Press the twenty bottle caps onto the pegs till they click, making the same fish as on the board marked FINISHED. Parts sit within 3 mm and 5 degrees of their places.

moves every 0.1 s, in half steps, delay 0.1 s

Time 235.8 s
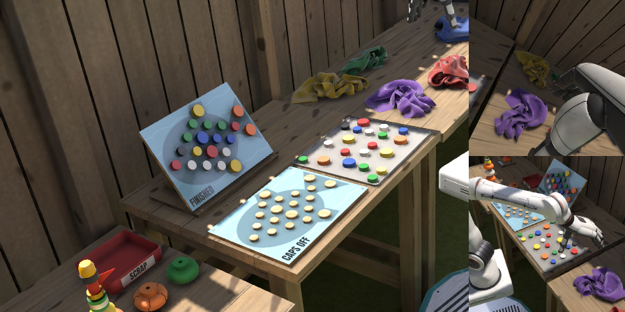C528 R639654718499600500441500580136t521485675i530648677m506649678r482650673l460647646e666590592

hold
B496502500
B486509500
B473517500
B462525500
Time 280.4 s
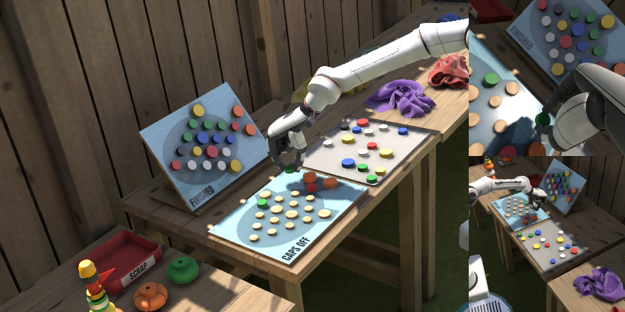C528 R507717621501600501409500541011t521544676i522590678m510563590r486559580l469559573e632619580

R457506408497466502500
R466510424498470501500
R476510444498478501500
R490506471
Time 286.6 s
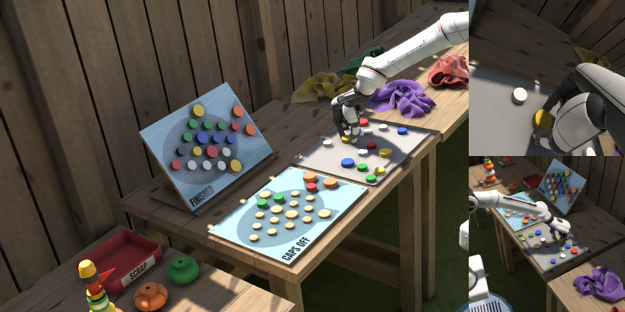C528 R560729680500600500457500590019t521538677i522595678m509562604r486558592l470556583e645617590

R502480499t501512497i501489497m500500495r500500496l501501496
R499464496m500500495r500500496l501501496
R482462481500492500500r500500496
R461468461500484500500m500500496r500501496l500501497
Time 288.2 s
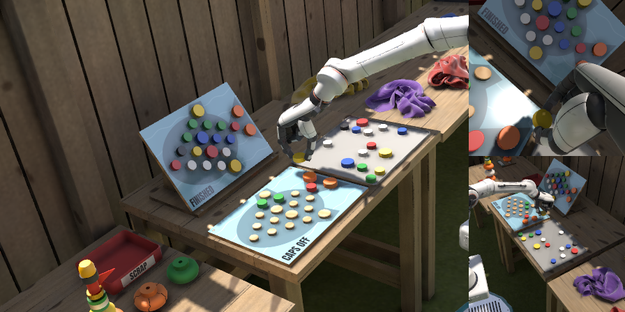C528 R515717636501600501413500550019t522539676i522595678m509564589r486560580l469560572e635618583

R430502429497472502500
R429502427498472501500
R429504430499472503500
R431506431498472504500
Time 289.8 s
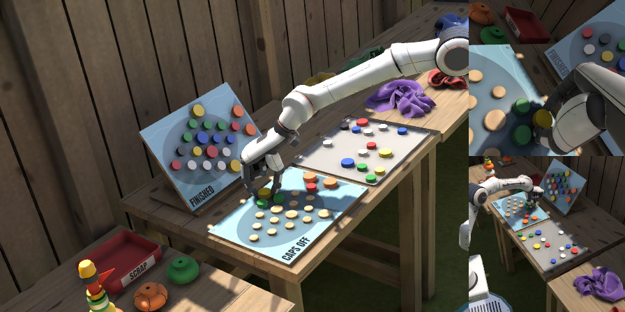C528 R487727610500600500401500516018t522539676i522594678m509564589r486560580l469560572e616630583

hold
Rt500508498i501491498r500501499
R503498501t500503499i500497499r500500499
Rt500499500i500501500r500499500
Rt500499500i500502500r500499500
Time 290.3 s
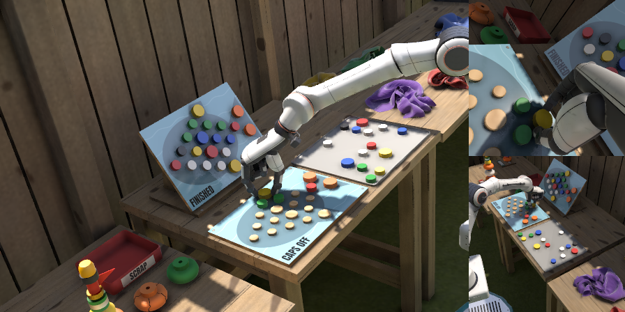C528 R488727610500600500401500516020t521539676i522595678m509564589r486561579l469560572e616630583

R503496501t500498500i500502500
R502494499t500498500i500503500r500501500
R502478499t500496500i500504500
R506464501500502500500i500503500m500499503r500500502l500499502
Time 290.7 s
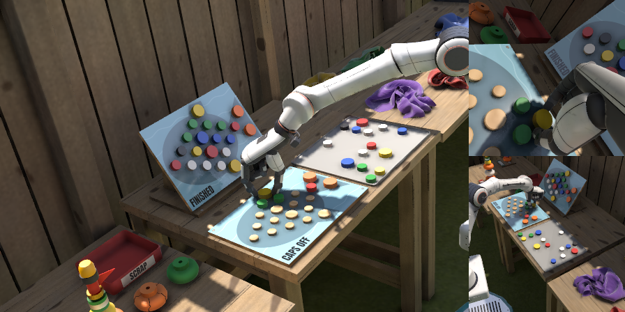C528 R488726610500600500401500516023t521536676i522598678m509564589r486560580l469560572e616629583

R524464510501516502500t500497500m500499508
R545478520500530500500i500501500m500499508r500497508l501497507
R562484528500538500500t500498500m499500509r500498506l501498504
R571486534502538499500m499499508l501498507
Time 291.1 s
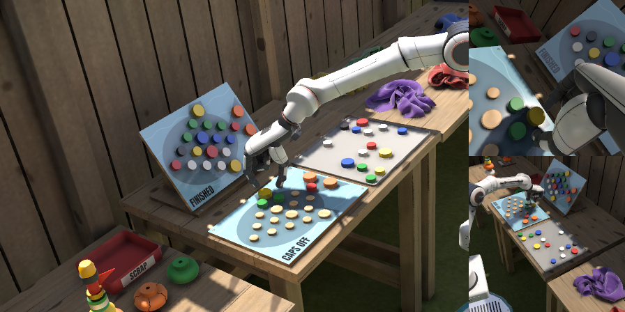C528 R492721612499600500404500527027t521533676i522600678m509563596r486559583l469558575e621626581

R575490536502538499500m500498506r500500503l501499506
R576492538502538499500m500499505l501499506
R576494538502540499500r500500503l500500503
R576496538501540497500r500500503l500500501
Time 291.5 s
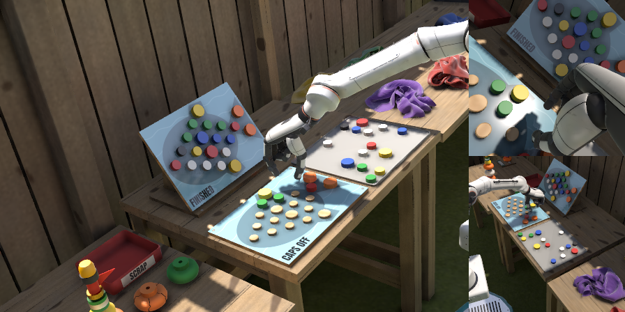C528 R509719621498600500417499556028t521532676i522601678m509561604r486558590l470555584e634618578

R578498537501540497500
R578498537501538497500r500500503
R577500535502538496500
R578504537502538496500
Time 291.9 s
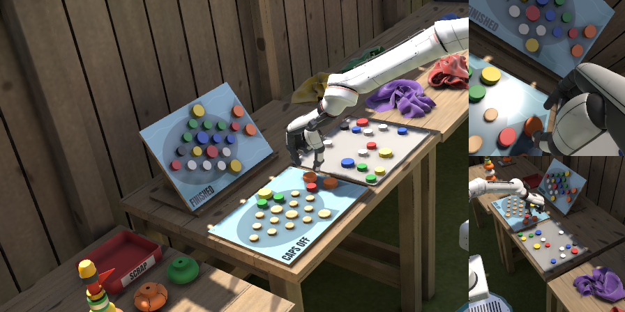C528 R526719628499600499437500578028t521532676i522601678m509561605r486558593l469556584e643615576

R576506538502538499500
R576508538502540499500
R575512536501540497500
R572514536501538497500
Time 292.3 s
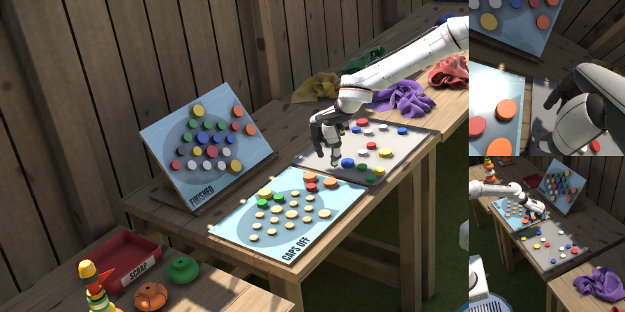C528 R541720636498600500462499592028t521532676i522601678m509561605r486558594l469556584e648613575

R561516529501528497500
R545516520501518497500
R527510511501510497500
hold
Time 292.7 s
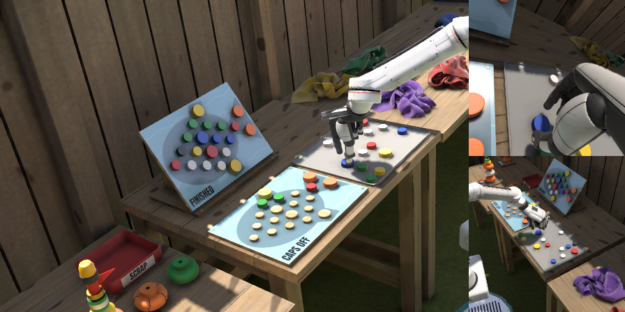C528 R553724642499600500480500598028t521532676i522601678m509561605r486558594l469556584e650613575

hold
hold
R503500501
hold
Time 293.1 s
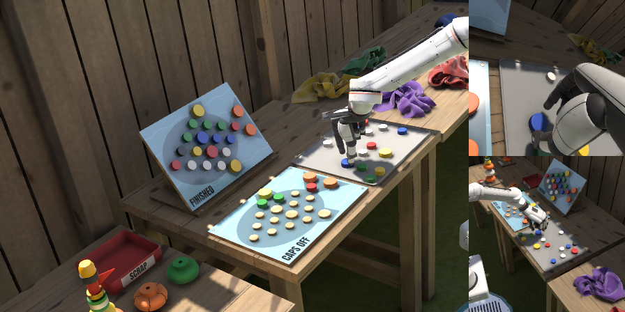C528 R553724642500600500480500598028t521532676i522601678m509561605r486558594l469556584e650613575

hold
R503500501
hold
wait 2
R503512501
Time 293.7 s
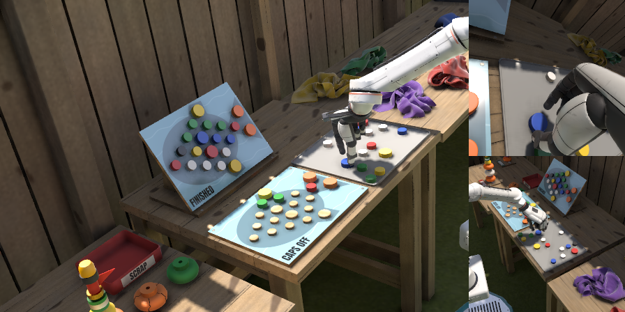C528 R553724642500600500480500598028t521532676i522601678m509561605r486558594l469556584e650613575

R503524501
R503526501
R503516501
hold
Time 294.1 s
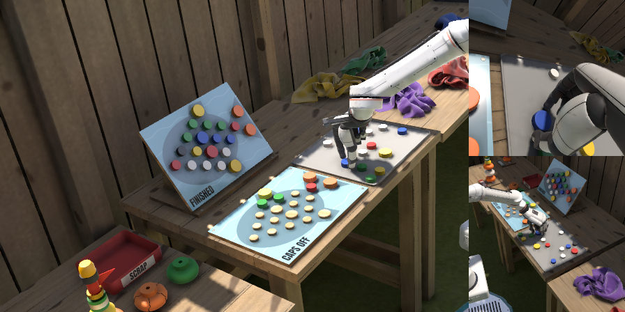C528 R553729642500600500480500598028t521532676i522601678m509561605r486558594l469556584e648613576

hold
Rt501502500i500498500
R503500501t501507499i500493499m500500496r499500497l501500497
Rt501512498i501488498r499500496l501501496
Rt501511498i501489498m500500495r500500496
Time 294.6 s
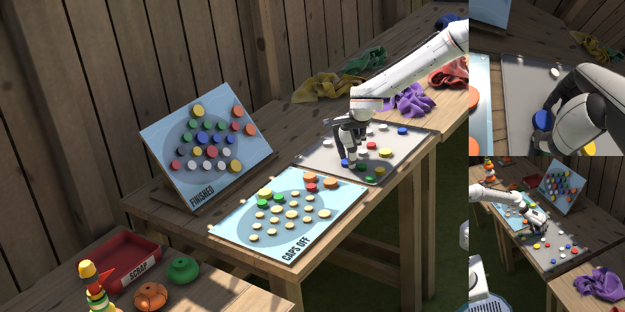C528 R554729642500600500480500598023t522535676i522598677m509561603r486558592l470556583e648613576

Rt501508499i501492499m500500495r500500496l501501496
Ri501492499r500500496
Rt500508499m500500496r500501496l501501497
Rt500509498i500491498m500500496r500501496l500501497
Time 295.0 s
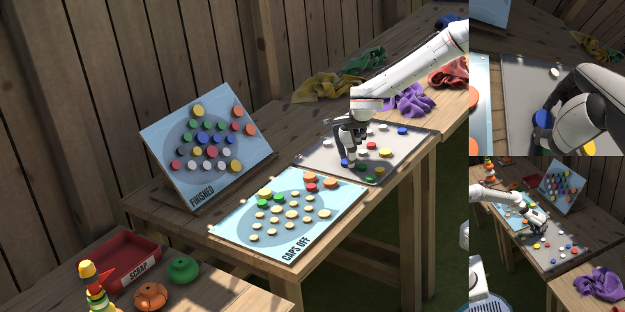C528 R554729642500600500480500598018t522539676i522595677m509561597r486557587l470557578e648613576

Rt500510498i500490498m500500496r500501496l500501497
R503498501i501490498m500500496r500501496l500501497
R503480501m500501496r500501496l500501497
R499464498
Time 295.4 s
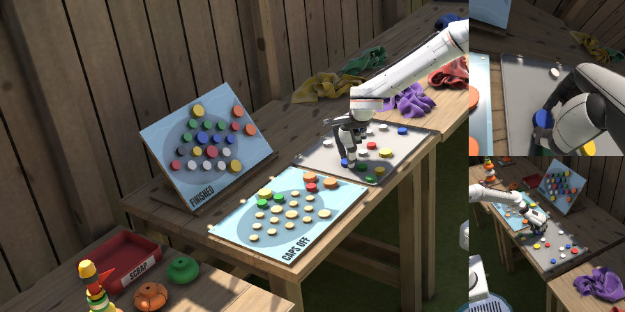C528 R554729642500600500480500598018t521539676i521594677m509561593r486559583l470558575e648613576

R485460486500490500500m500502498r499502498l500501498
R470470470500478500500
R456476457500470500500
R448480451500466500500
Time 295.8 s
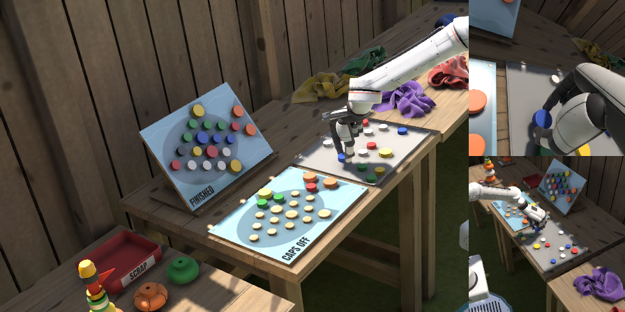C528 R550722639500600500473500596019t521539676i522594678m509563590r486560580l469560572e650613574

R444482449500462500500
R445486448498462501500
R444488446498464501500
R444488446498464501500
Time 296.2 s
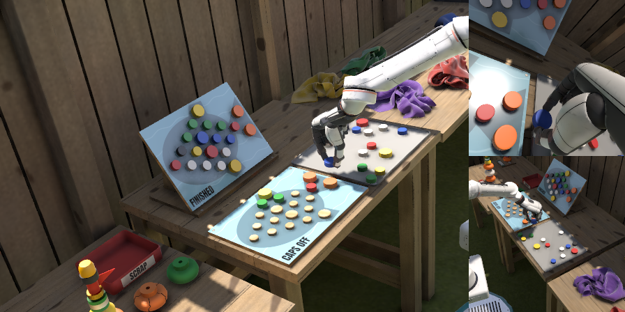C528 R538719628501600501448500585019t521539676i522594678m509564590r486560580l469560572e649613573

R441492445498462501500
R443492447498462504500
R444496446498464504500
R444496446497464502500
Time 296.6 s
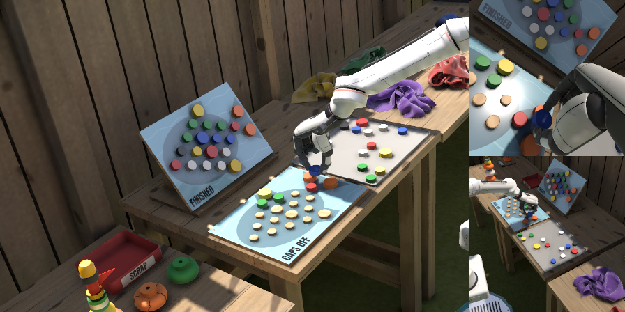C528 R524717615501600501424500565019t521539676i522594678m509564590r486560580l469560572e644614573

R443498447498462501500
R443498447499464503500
R443500444497464502500
R444502446497462502500
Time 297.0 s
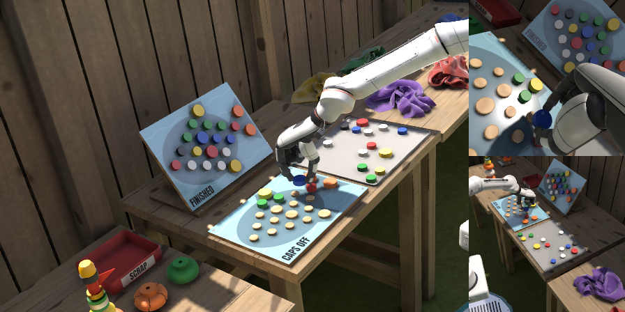C528 R512717605501600501411500545019t521539676i522594678m509564590r486560580l469560572e638616574

R444506449497462502500
R445508448497464502500
R454508456498470504500
R467506469498478504500
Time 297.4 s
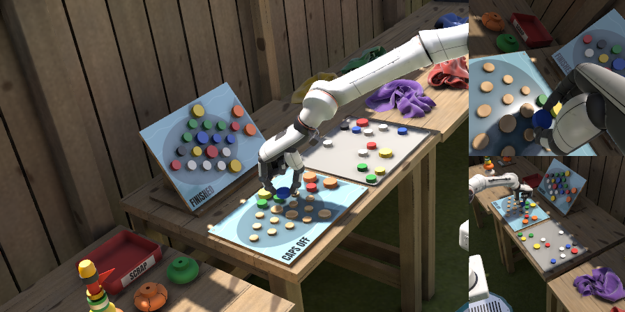C528 R500718593501600501402501519019t521539676i522594678m509564590r486560580l469560572e629620574

R484502484
R497500495498498501500
R503498501498500501500
hold
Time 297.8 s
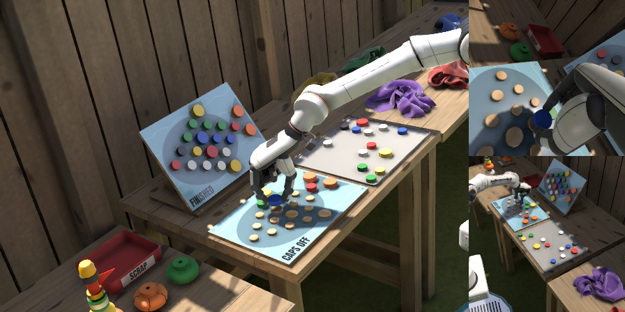C528 R495719589500600500400500509019t521539676i522594678m509564590r486560580l469560572e625622575

hold
hold
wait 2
R502496499
hold
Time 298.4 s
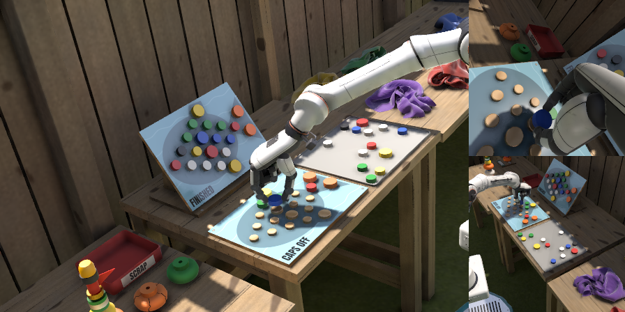C528 R495719589500600500400500509019t521539676i522594678m509564590r486560580l469560572e625622575

hold
hold
R503514501
R506532501
R506538501
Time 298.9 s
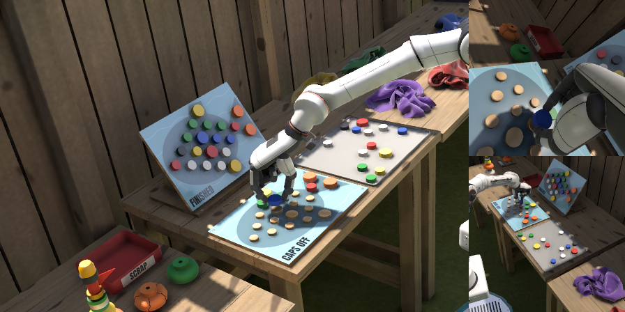C528 R495720589500600500400500509019t521539676i522594678m509564590r486560580l469560572e625622575

R503526501
R502514499
hold
hold
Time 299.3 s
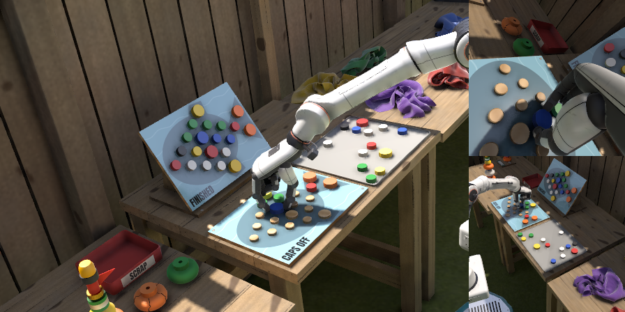C528 R495727589500600500400500509019t521539676i522594678m509564590r486560580l469560572e623623575

R503500501
hold
Rt502510498m500500499r500501499
R503498501t501505499i500495499
Rt499500500i500499500m500500501r500499500
Rt499499500i500501500m500500501r500499500
Rt499498500i500502500
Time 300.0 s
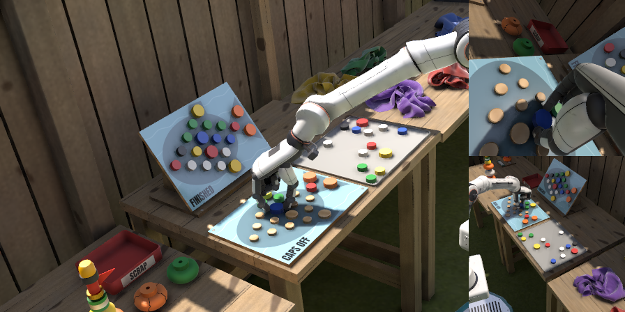C528 R495727589500600500400500509020t522538676i522595678m509564589r486560580l469560572e623623575

R503496501t500498500i500502500
Rt500497500i500503500
R502486499t500498500
R502470499t500498500m500499504r500499502l500499502
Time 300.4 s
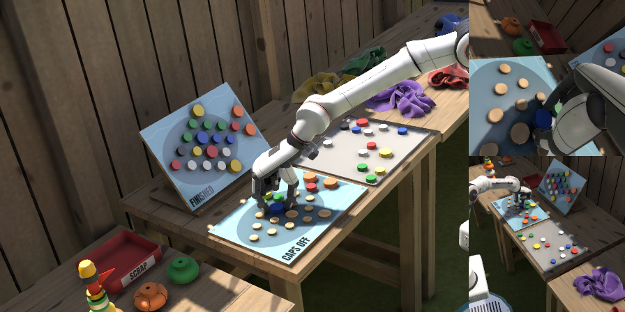C528 R495726589500600500400500509025t521535676i522599678m509564590r486560580l469560572e623623575

R512464514500504500500t500498500i500501500m500499508r500499505l501496504
R532474536500514500500i500502500m500498510r500499505l500498506
R551484557500524500500t501498501m500499510r500498509l502497506
R563488571500530500500m500500503l501499508
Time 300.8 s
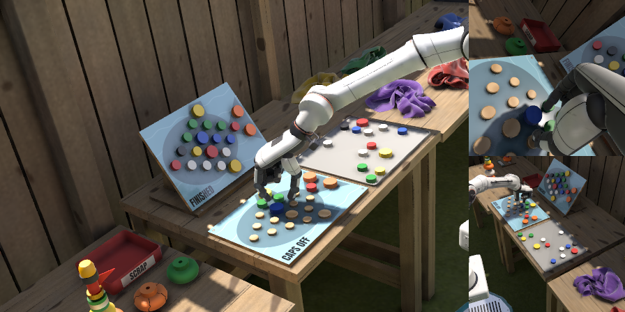C528 R499721594500600500401500516026t521533676i522600678m509562599r486559585l469557577e627621575

R568490579500532500500m500500503r500499506
R569492581502532499500t500499500m500500503
R570492583502532499500m500500503r500500503l500500502
R570494583502532499500m500501503
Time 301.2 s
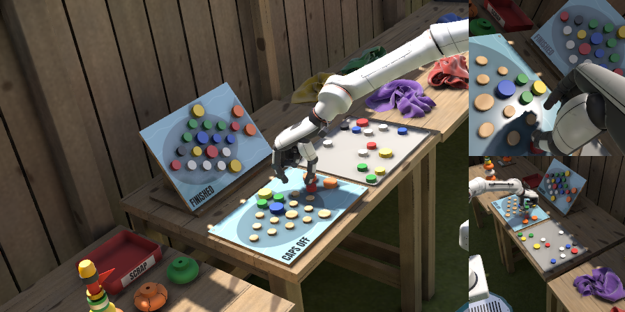C528 R513719611499600499408499539028t522532677i522601678m509561604r486557592l470555584e637617576

R570496583502532499500
R570496583503532498500
R571496584502532496500
R570498583501532497500
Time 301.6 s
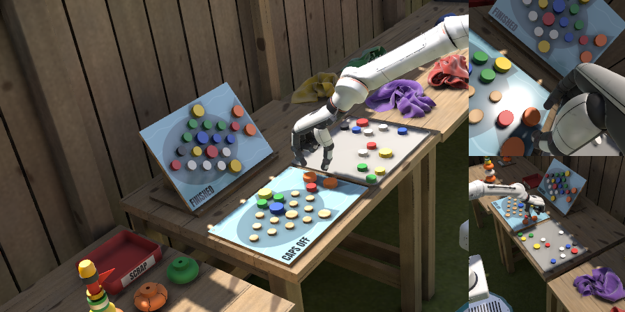C528 R528719628499600499420499559029t522531677i522601678m509562606r486557594l469555585e646614576

R570498583502534499500
R572500582503534498500
R572500582503532498500
R569502581502532499500
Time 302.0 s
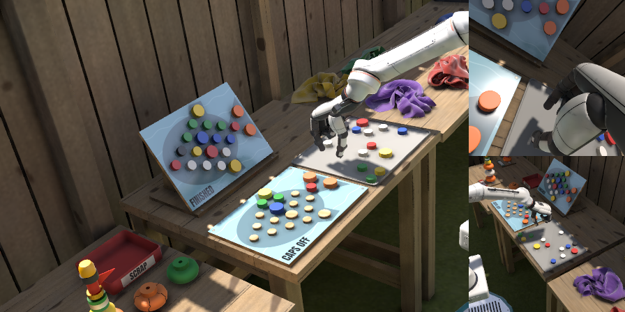C528 R543719646499600500437500577029t522531677i522601678m509562606r486557594l469555585e651613577

R570502583502532499500
R570504583501534497500
R570504583502534496500
R570506583503532498500
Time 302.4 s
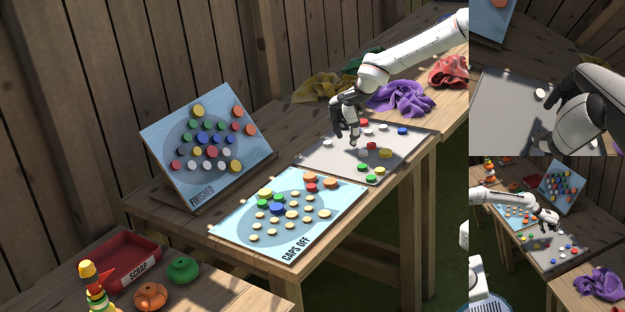C528 R558720663499600499457501590029t522531677i522601678m509562606r486557594l469555585e652613579

R570508583502532499500
R570512583502534499500
R562514574503530498500
R551514557503524498500
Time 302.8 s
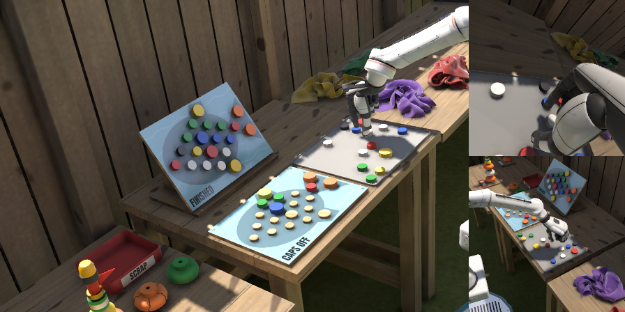C528 R573722681499600499480501598029t522531677i522601678m509562606r486557594l469555585e652614583

R533508538502516499500
R516504516
hold
hold
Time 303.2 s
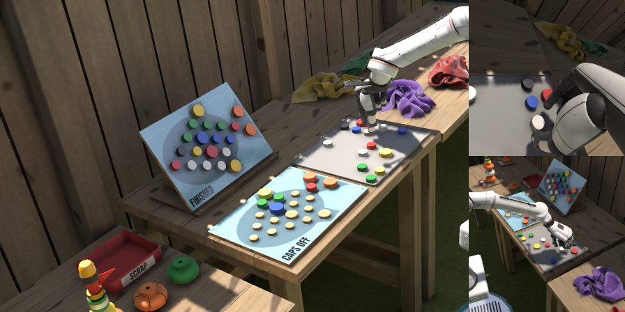C528 R578724688499600499489501599029t522531677i522601678m509562606r486557594l469555585e650615587

R502498499502500499500
hold
R502500499t500505500i500496500
R500504500
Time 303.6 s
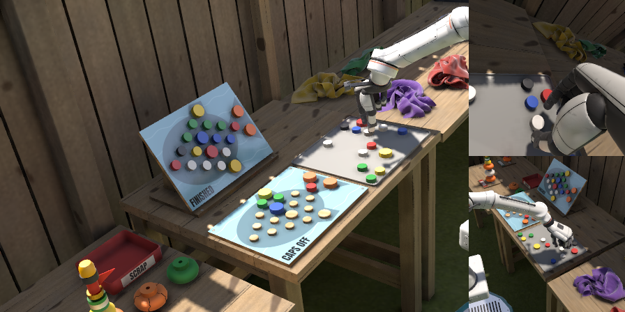C528 R578724688500600500489500599029t522531677i522601678m509562606r486557594l469555585e650615587

R500506500
R502508499t500501500i500499500
R502510499t500504499i500495499m500500498r500500498l501500498
R502512499t499499500i499500500m499500500r499500500l501500500
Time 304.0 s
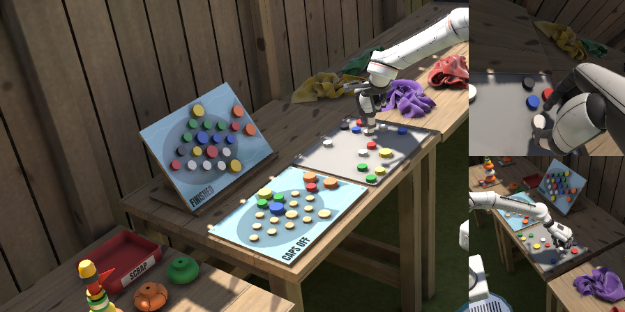C528 R578726688500600500489500599022t522536677i522598678m509562606r486557594l469555585e650615587

R502512499t500504499i500496499m500500499r500500499l501500499
R502514499t499499501i499501501m500500501r500500501l500500501
R502510499t500502500i500499500
R502504499t500506499i500494499m500500497r500501497l500501498
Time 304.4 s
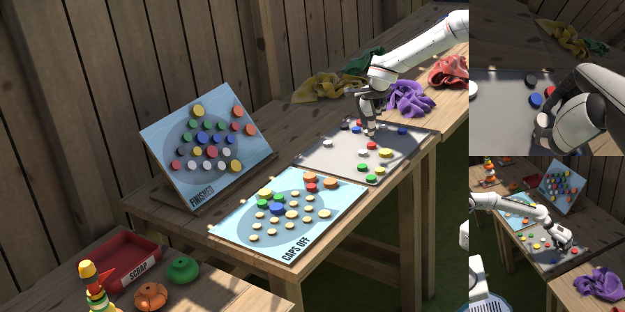C528 R578729688500600500489500599020t521538676i522596678m509562605r486557593l470555584e649616589

Rt500499500i499500500m500500501r500500501l501500500
Rt500498500i500501500
Rt500495501
Ri500502501l500500501
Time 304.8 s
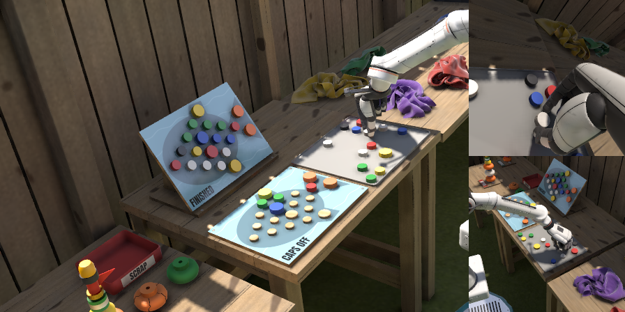C528 R578729688500600500489500599018t521539676i522595678m509562606r486557594l470555584e648616589

Rt500496501
Rt500502500i499498500
R502500499t500504500i500495500
R503498501t500505500
Rt500505500i500495500
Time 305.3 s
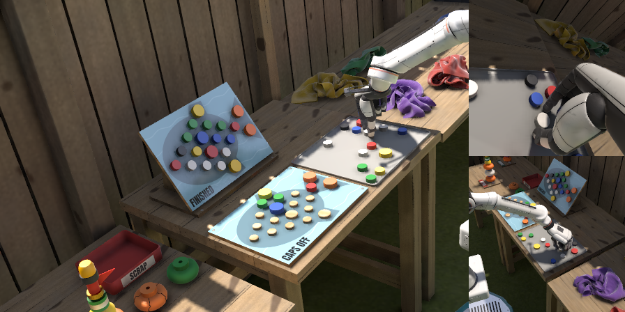C528 R578729688500600500489500599017t521539677i521594678m509562606r486557594l470555585e649616589

Rt500501500
Rt500505499i500493498m500500498r500500498l500500498
Rt501510497i502489497m500499495r500500496l501500496
Rt501512497i502488497r500500496l501501496
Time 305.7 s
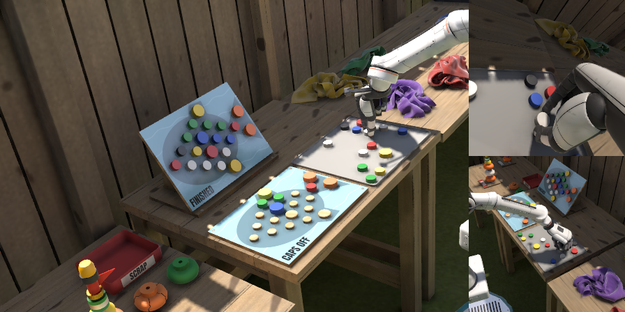C528 R578729688500600500489500599013t521542677i521591678m509562605r486557594l470555585e649616589

R502492499t501512497m500500495r500500496l501501496
R502476499m500500495r500500496l501501496
R496462491500498500500r500500496
R483466468500488500500m500500496r500501496l501501497
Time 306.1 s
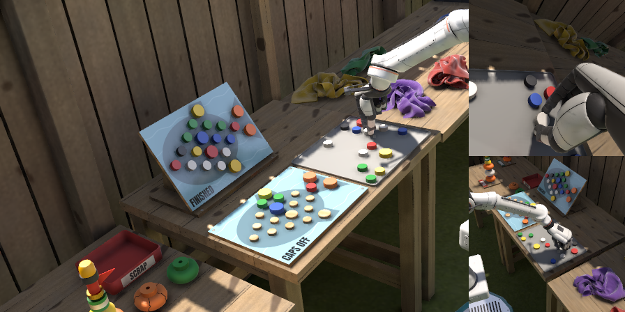C528 R578727688500600500489500599011t521543676i522589678m509562599r486557588l470556579e649615588

R468474442500478500500m500500496r500501496l500501497
R456478421500472500500
R450480411500468500500m500500496r499501496l500501497
R446484406498466501500
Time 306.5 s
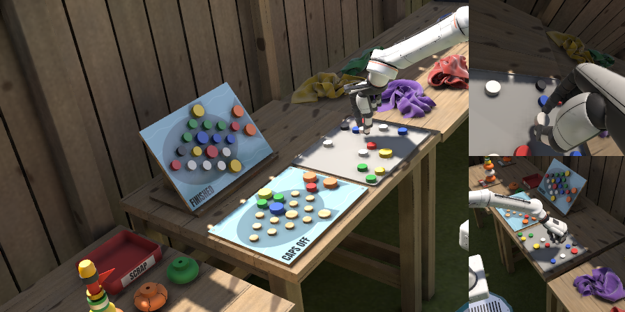C528 R572721677500600501476499597011t521543676i522589678m510562594r487558584l470558575e653613582

R445488404498466501500m500501497r499501497l500501498
R446490406498466501500
R448492405497466499500m500502498r500502499l500501499
R445492404496466501500
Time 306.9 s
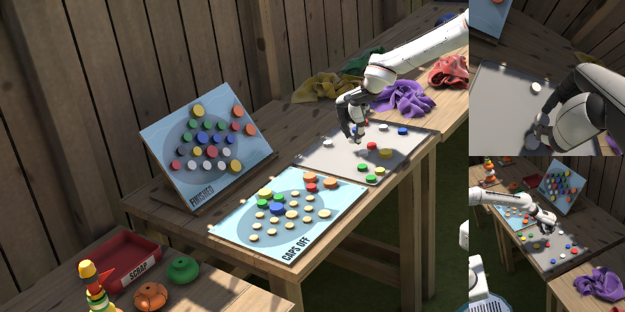C528 R558718654500600502449499586011t521543676i522589678m510563590r486558580l469559573e658612574

R445494404497466502500
R445496404497466502500r499502499
R447496403497466502500
R446498406498466501500
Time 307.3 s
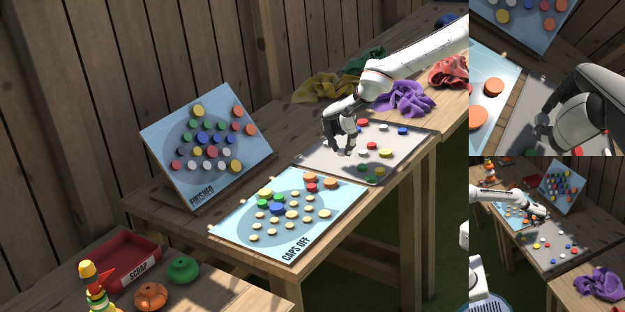C528 R548717637500600501432499573012t521543676i522589678m510564589r486560580l469559573e658611572

R446498406498466501500
R445500404496464501500
R445502404496466501500
R445504404497466502500
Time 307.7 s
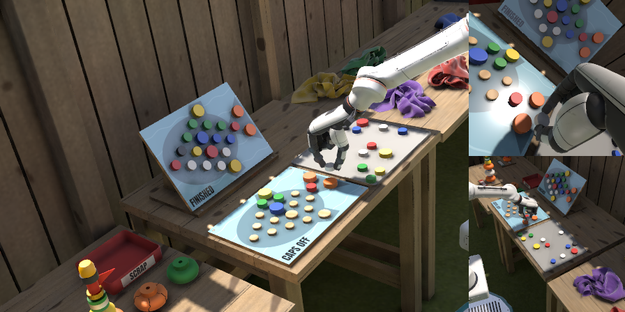C528 R536717617501600502416500554012t521543676i522589678m510564589r485561580l469559572e656612571

R445504404497466502500
R446506406497466502500
R450506411497468502500
R459508429497474502500
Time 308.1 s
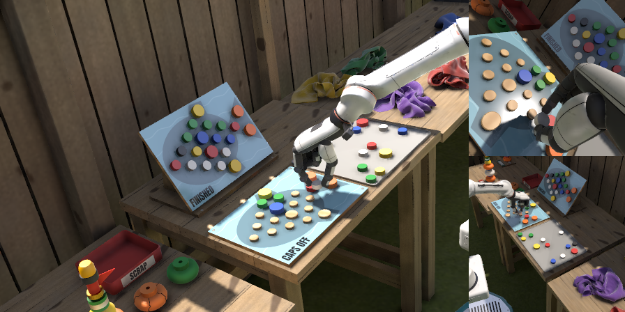C528 R524718596500600501405500531012t521543676i522589678m510564589r485561580l469559572e650613571

R473506449497480502500
R486504476
R497500492
hold
